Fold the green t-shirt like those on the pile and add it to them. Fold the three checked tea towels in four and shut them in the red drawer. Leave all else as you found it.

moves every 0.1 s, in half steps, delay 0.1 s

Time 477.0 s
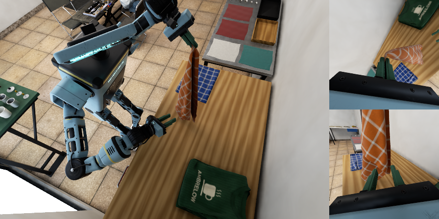C560 R502695350578524558563470428037e391700287 L526616389564572474425565494002e485619466

L500500500444436523500e498500499
L498500499444438523500
L500498500444438523500
L500498500442436525500
L500500500442436525500
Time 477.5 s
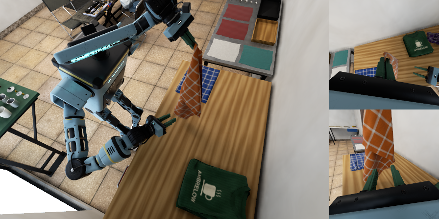C560 R502695350578524558563470428037e391700287 L526616389564572474440526424002e486620466

L500502500444436523500
L500500500444436523500e503502500
L500500500445438522500
L500500500445440522500
L500502500446440523500
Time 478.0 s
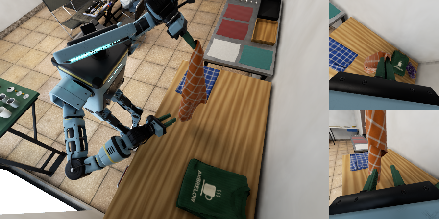C560 R502695350578524558563470428037e391699287 L526616389565572474495470405002e487622465

L500498500448442521500
L500500500449444520500
L500500500452446519500e501502498
L500500500453446520500
L500498500454450519500
